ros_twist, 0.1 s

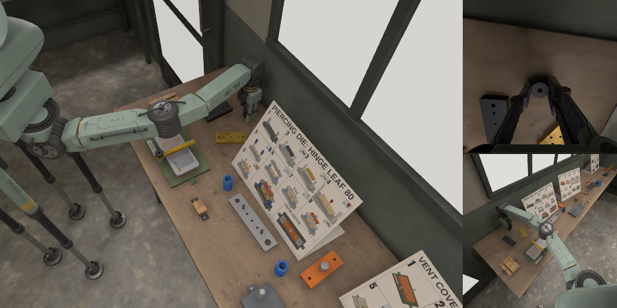R 773 423 845, 0 0 -100, 79 -61 0, 30. Base. Camera 906 -502 1892, -12 56 -82, 97 24 3

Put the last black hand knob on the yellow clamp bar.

twist: {linear: {x: -0.007, y: -0.002, z: 0.050}, angular: {x: 0.00, y: 0.00, z: 0.00}}
gripper: {position: 0.021}
cmd_vel: {linear: {x: 0.000, y: 0.000}, angular: {z: 0.00}}
